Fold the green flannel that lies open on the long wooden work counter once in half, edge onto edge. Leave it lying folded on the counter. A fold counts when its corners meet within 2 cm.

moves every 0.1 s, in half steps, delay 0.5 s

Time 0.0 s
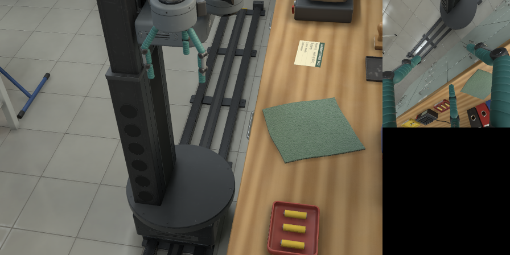C543 R483686503501600500522500598128e506592552

hold
B500498504
B500491515
B500482529
B500473543
B499466556
B497462565
B495459570
B492458573
B490459573
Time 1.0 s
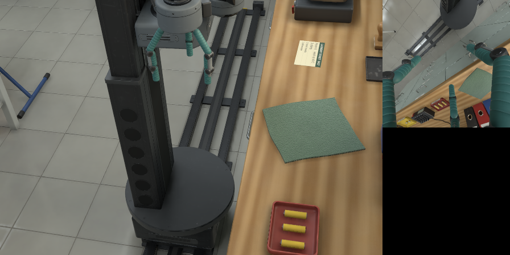C543 R487686499501600500516500599128e507592551

B490462570
B489468562
B489474552
B491481540
B494488526
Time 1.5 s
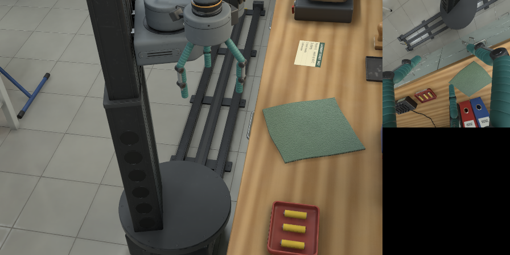C543 R503686487500600500491500600128e510592542

B498495512
hold
hold
hold
hold
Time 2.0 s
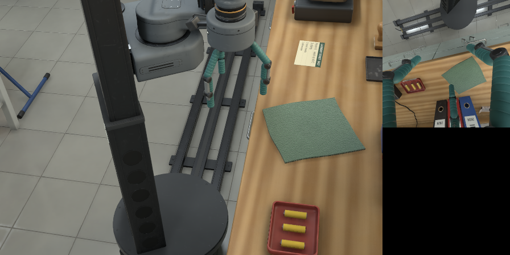C543 R514686482500600500471500596128e510592536

hold
hold
hold
R524506494502514501460
R553512487501530502460
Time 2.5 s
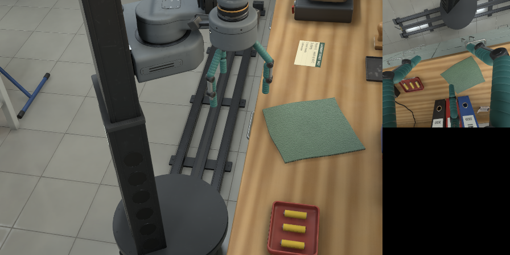C543 R515686482501600500471500596128e510592536

R579518482503544503460
R591524476503550503500
R595530475503554503500
R597536476501556502500
R595542477501556502460
R592548479502556501462
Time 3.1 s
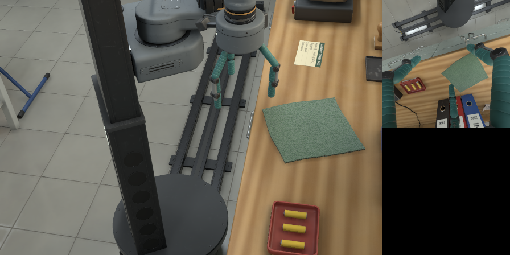C543 R520687481500600502481498598128e512593534

R584556479502556501500
R578564479502556501500
R564566484502552501500
R549564486502544501500
R531552492500530500500
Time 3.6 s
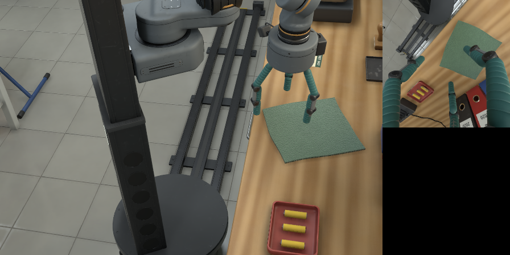C543 R545696475496600507531495595109e524601519

R518540494499516498500
R509522496499506498500
hold
R501500498
hold
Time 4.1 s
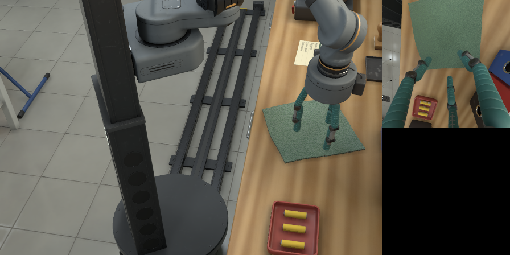C543 R564712471496599512572494569080e537615507

hold
R500504500
R502506501
R502508501
R504508501
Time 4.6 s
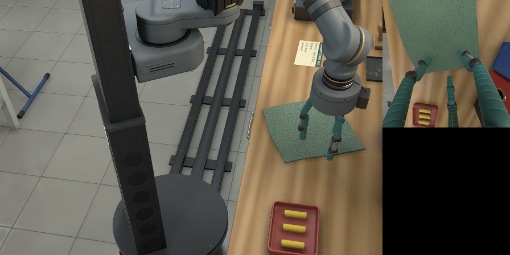C543 R566718470498599512577494564080e539618505

R502510501
R500510500
R500510500501502498500
R500508500
R500508500
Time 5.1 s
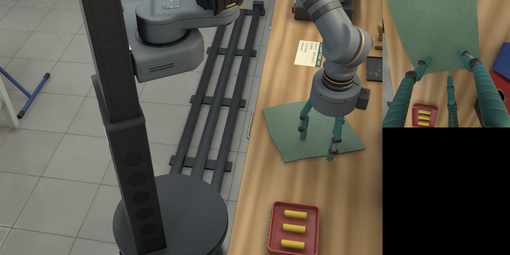C543 R566719470498599512577494564080e540619505

R500500500
hold
hold
hold
hold
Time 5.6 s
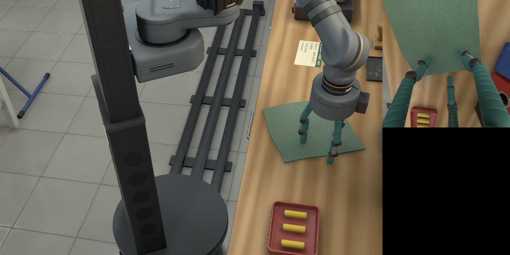C543 R567721470499599512577493563080e540620504

hold
R497500512
R495500526
R496500532
R496498530498500501500
R496488530496500501500
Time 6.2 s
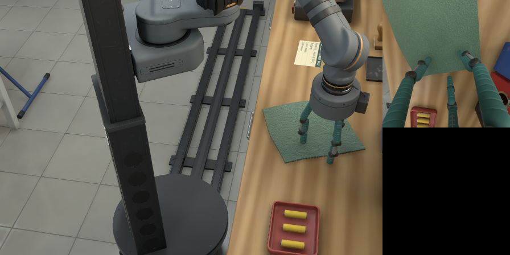C543 R567721470499599512577493563080e540620504

R496478532494500498500
R495470536492500498500
R494466538490500499500
R494468538488500499500
R495474536490500499500
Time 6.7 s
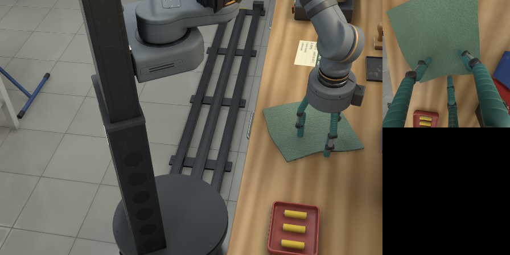C543 R566721477498599511577494563080e539617509

R495494528494500500500
R498514516
R500526508
R501526504
R499516504
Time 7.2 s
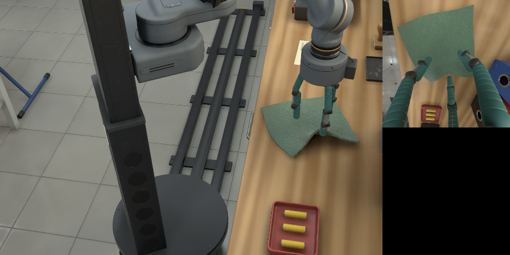C543 R564712487501600501577499564080e534607527

hold
hold
hold
hold
R502502494500498500460
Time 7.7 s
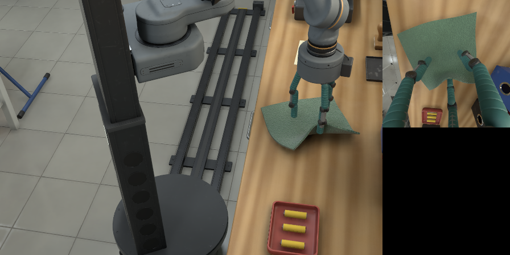C543 R563717490500600500577500564080e534608528

R503504488500498500460
R504502485500500500460
R502500484500500500460
R502500486500500500460
R502500486500500500460
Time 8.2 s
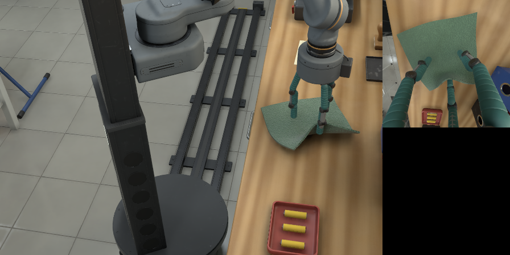C543 R563717490500600500577500564080e534608528

R504500486500500500460
R502502486500500500461
R502502486
R502502486
R503502490
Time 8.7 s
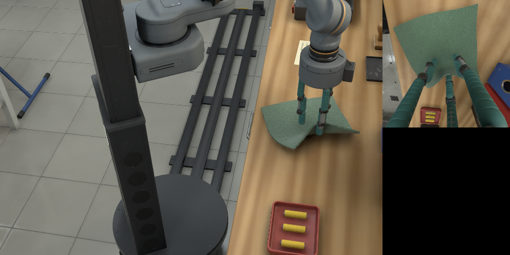C543 R564717486500600500577500564038e536610524

R502500494
R501494490
R502486486
R501478496496500499500
R498468514490500499500
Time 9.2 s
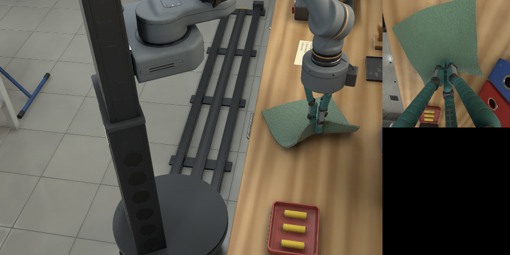C543 R565718482500600500577500564006e536611522

R495458528482502497500
R491456535476504498500
R487466540472506497500
R486478546469508498500
R485496550468510498500
